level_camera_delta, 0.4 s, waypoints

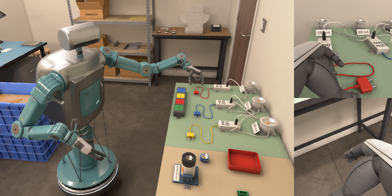R -290 844 936, 45 68 58, 60 26 -76, 96, tips 15 -12 123, 21 106 124, 4 106 125. L 325 736 1462, -5 71 -71, -100 0 7, 44, tips 15 -7 124, 15 -88 126, 6 -43 74. Base. Camera 1591, -1 50 87, 100 3 0

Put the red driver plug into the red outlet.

R500499500 L500506490501500500496t500496500i500504500m500500500 B500500500
